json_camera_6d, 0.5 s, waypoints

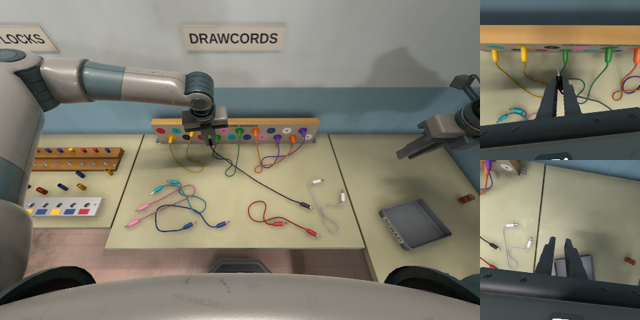R 483 -17 561, 0 37 93, 100 0 0, 20. L -107 -67 707, -3 37 93, 99 -13 9, 12. Base. Head 0 56. Camera 664, 0 -56 -83
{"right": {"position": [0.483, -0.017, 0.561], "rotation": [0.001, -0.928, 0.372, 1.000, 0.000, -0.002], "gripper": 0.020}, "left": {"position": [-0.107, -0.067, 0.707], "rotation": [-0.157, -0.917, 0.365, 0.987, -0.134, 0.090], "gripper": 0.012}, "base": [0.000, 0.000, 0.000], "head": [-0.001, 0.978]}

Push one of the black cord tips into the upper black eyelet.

{"right": {"position": [0.483, -0.017, 0.562], "rotation": [0.001, -0.928, 0.372, 1.000, 0.000, -0.003], "gripper": 0.020}, "left": {"position": [-0.129, -0.087, 0.744], "rotation": [-0.006, -0.929, 0.370, 1.000, -0.005, 0.003], "gripper": 0.000}, "base": [0.000, 0.000, 0.000], "head": [0.000, 0.978]}
